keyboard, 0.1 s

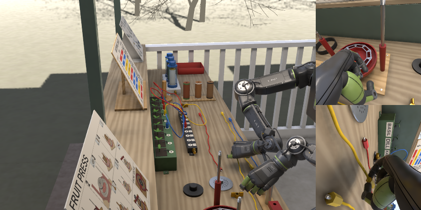R 349 852 1346, -4 66 75, -100 -1 -4, 2, tips 18 35 105, 19 59 107, 6 45 63, -10 44 56, -22 42 50. L 300 736 968, -29 89 37, 80 1 60, 12, tips 18 -28 106, 17 -66 108, 7 -43 74, -10 -40 66, -21 -39 60. Base. Camera 886, -1 40 92, 100 2 0

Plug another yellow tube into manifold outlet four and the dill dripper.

R> x2 B 0 -17 0.0
